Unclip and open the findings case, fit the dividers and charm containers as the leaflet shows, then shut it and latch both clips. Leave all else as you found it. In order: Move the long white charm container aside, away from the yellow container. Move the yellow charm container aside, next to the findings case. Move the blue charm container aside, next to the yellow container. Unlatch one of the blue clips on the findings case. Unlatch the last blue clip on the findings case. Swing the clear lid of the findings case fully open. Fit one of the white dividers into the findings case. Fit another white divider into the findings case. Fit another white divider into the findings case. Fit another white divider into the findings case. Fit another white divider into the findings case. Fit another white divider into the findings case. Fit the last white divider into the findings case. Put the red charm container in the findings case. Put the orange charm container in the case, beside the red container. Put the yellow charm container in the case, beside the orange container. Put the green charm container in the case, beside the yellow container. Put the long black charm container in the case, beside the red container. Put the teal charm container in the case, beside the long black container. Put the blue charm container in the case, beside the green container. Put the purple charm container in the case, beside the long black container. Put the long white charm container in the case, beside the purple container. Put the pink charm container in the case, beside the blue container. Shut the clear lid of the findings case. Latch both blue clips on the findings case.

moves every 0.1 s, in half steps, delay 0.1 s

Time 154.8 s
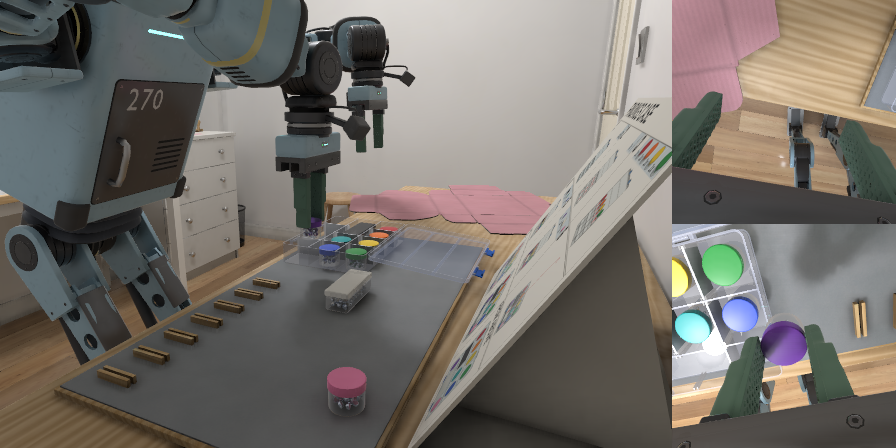C515 R492547422500600499456500410032e444467367 L517530505505600498456500410090e497470580

R528500601499500498500
R529498602
R528504603
R529502602
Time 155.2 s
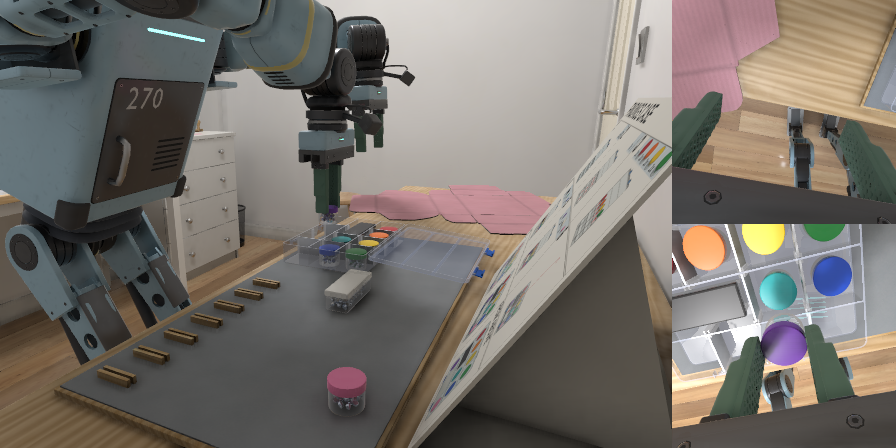C515 R498547444501600499456499410032e456468384 L517530505505600498456500410090e497470580

R527502596
R524508584499502498500
R518514559
R508520531
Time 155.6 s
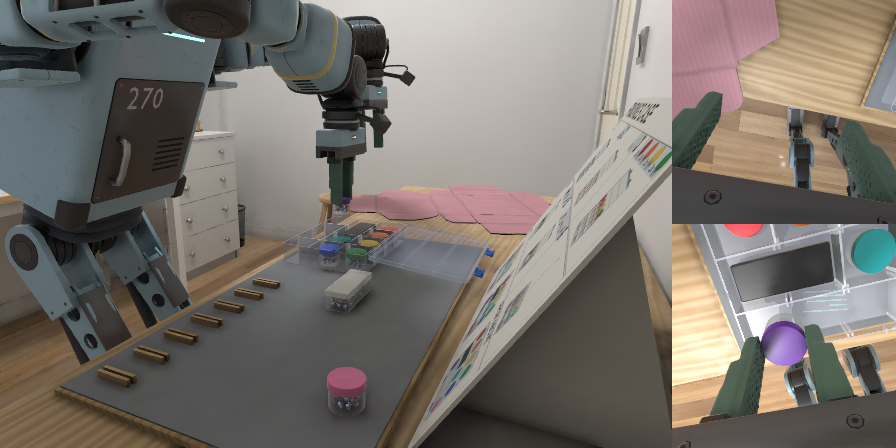C515 R503548462501600498455499411032e463471400 L517530505505600498456500410090e497470580

R503514510502500499500e503504508
Re501496502
hold
hold
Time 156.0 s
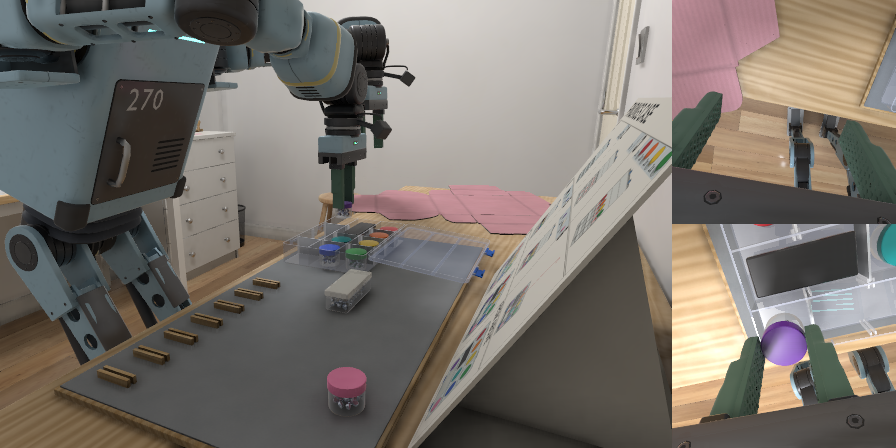C515 R503550464501600499455500411032e464472401 L517530505505600498456500410090e497470580

R497516500
R494530499501498502500
R494536499
R499530498500500500510
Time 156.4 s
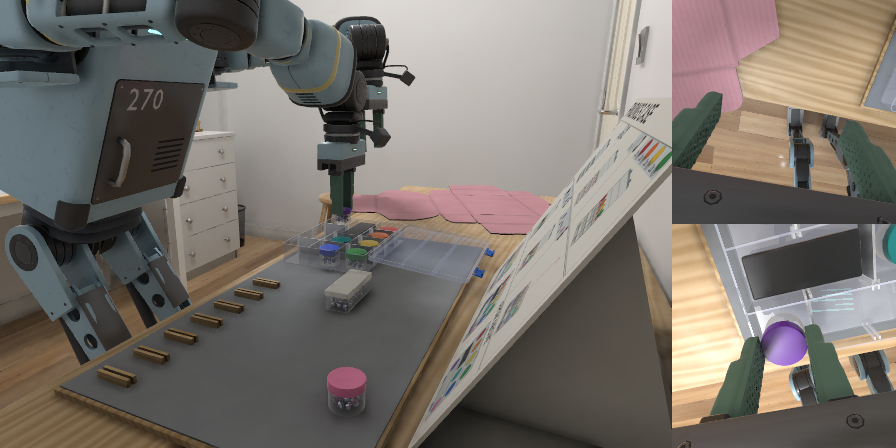C515 R502554464501600499455500410032e464474401 L517530505505600498456500410090e497470580

R500518500500500500508
hold
hold
R500498500
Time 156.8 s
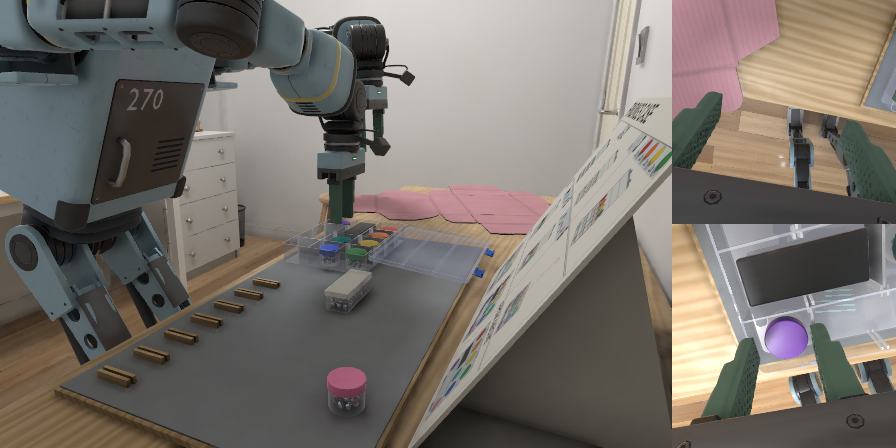C515 R502557464501600499455500411040e464476402 L517530505505600498456500410090e497470580

R500478497
R501458487500500500540
R502460452500500500540
R501480413500500500540
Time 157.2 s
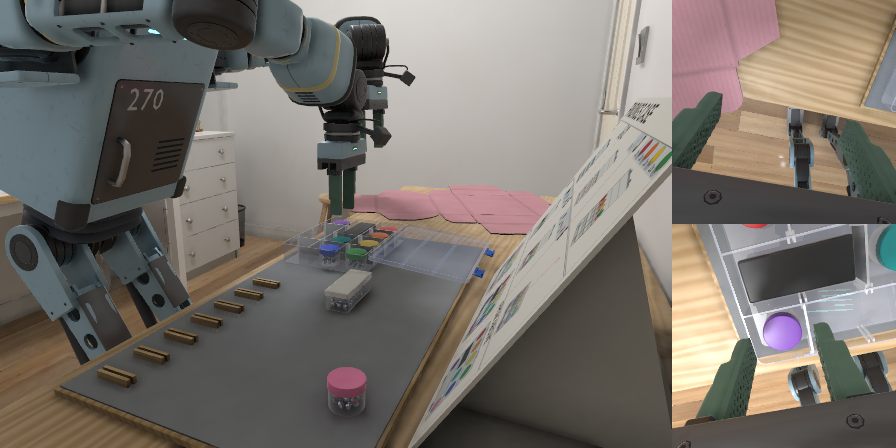C515 R503551459501600499456500410060e463472397 L517530505505600498456500410090e497470580

R502492393500500500540
R502498390501498502530e462488427
R502500390
R504500393
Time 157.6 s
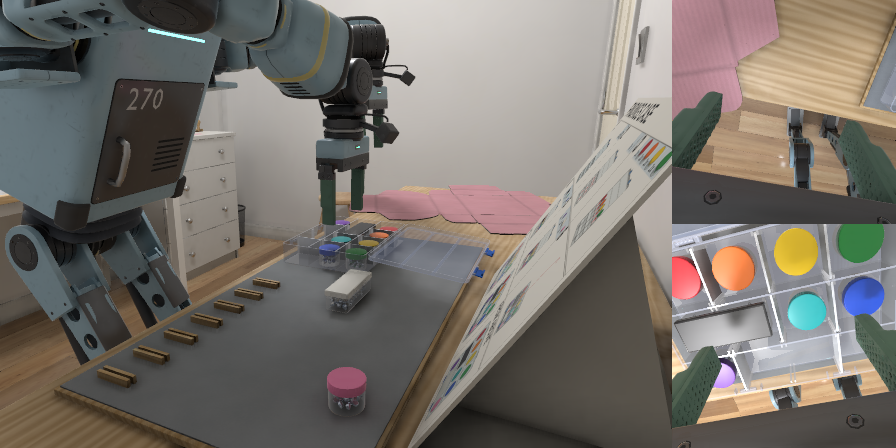C515 R503550439501600500456500410104e457470384 L517530505505600498456500410090e497470580

R502504390
R504502389500500500500
R504500389
R503500392500498500500
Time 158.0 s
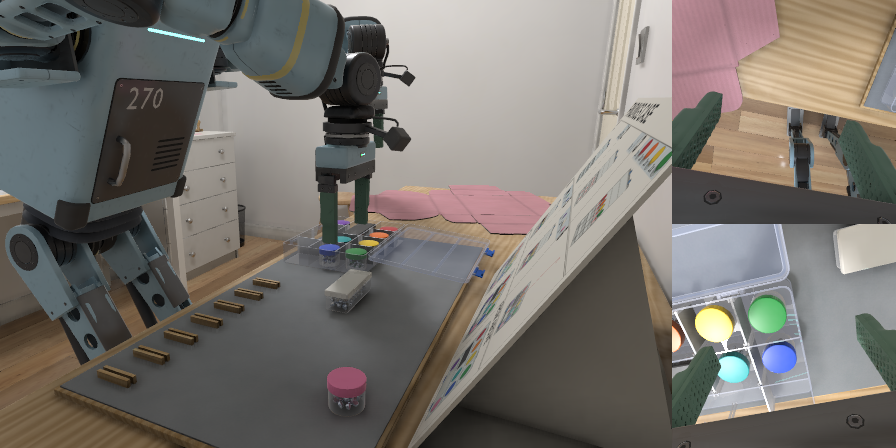C515 R504550412501600500456501410104e445471368 L517530505505600498456500410090e497470580

R504504396
R505508408e470502472
R503516436
R501520467500500500500
